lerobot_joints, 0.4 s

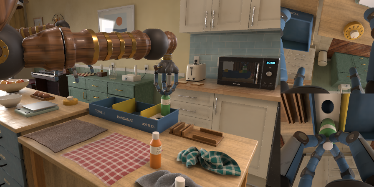R joints 20 92 -86 49 89 -94 -16, 900 -185 189, 0 -1 -100, 70 71 -1, 17, tips 0 -17 178, 19 0 179, 0 20 178, -18 0 178. L joints 64 95 -78 114 85 -92 20, 680 350 269, 25 7 -97, -84 50 -18, 195, tips 0 110 179, 110 0 179, 0 -110 179, -110 0 179. Torso joints 313. Base. Camera -69 -758 437, 77 60 -23, 62 -79 0
{"right_j1.pos": 19.6, "right_j2.pos": 91.9, "right_j3.pos": -86.3, "right_j4.pos": 49.3, "right_j5.pos": 88.6, "right_j6.pos": -94.0, "right_j7.pos": -15.9, "right_grip.pos": 9, "right_thumb_x.pos": 0.0, "right_thumb_y.pos": -17.2, "right_thumb_z.pos": 178.3, "right_index_x.pos": 19.3, "right_index_y.pos": 0.0, "right_index_z.pos": 178.5, "right_middle_x.pos": 0.2, "right_middle_y.pos": 19.7, "right_middle_z.pos": 177.6, "right_ring_x.pos": -17.6, "right_ring_y.pos": 0.0, "right_ring_z.pos": 178.0, "left_j1.pos": 63.5, "left_j2.pos": 94.7, "left_j3.pos": -78.2, "left_j4.pos": 113.5, "left_j5.pos": 85.2, "left_j6.pos": -92.5, "left_j7.pos": 20.0, "left_grip.pos": 100, "left_thumb_x.pos": 0.0, "left_thumb_y.pos": 109.7, "left_thumb_z.pos": 178.9, "left_index_x.pos": 109.7, "left_index_y.pos": 0.0, "left_index_z.pos": 178.9, "left_middle_x.pos": 0.0, "left_middle_y.pos": -109.8, "left_middle_z.pos": 178.8, "left_ring_x.pos": -109.8, "left_ring_y.pos": 0.0, "left_ring_z.pos": 178.8, "t1.pos": 312.6, "forward.pos": 0.0, "left.pos": 0.0, "turn_left.pos": 0.0}

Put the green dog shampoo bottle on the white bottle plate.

{"right_j1.pos": 19.8, "right_j2.pos": 91.4, "right_j3.pos": -88.4, "right_j4.pos": 49.5, "right_j5.pos": 89.6, "right_j6.pos": -92.1, "right_j7.pos": -15.9, "right_grip.pos": 1, "right_thumb_x.pos": 1.0, "right_thumb_y.pos": 0.7, "right_thumb_z.pos": 167.3, "right_index_x.pos": -10.7, "right_index_y.pos": 0.0, "right_index_z.pos": 158.5, "right_middle_x.pos": 2.2, "right_middle_y.pos": -7.2, "right_middle_z.pos": 159.8, "right_ring_x.pos": 7.4, "right_ring_y.pos": -1.1, "right_ring_z.pos": 161.9, "left_j1.pos": 63.5, "left_j2.pos": 94.8, "left_j3.pos": -78.1, "left_j4.pos": 113.5, "left_j5.pos": 85.3, "left_j6.pos": -92.5, "left_j7.pos": 20.0, "left_grip.pos": 100, "left_thumb_x.pos": 0.0, "left_thumb_y.pos": 109.7, "left_thumb_z.pos": 178.9, "left_index_x.pos": 109.7, "left_index_y.pos": 0.0, "left_index_z.pos": 178.9, "left_middle_x.pos": 0.0, "left_middle_y.pos": -109.8, "left_middle_z.pos": 178.8, "left_ring_x.pos": -109.8, "left_ring_y.pos": 0.0, "left_ring_z.pos": 178.8, "t1.pos": 311.9, "forward.pos": 0.0, "left.pos": -0.1, "turn_left.pos": 0.0}
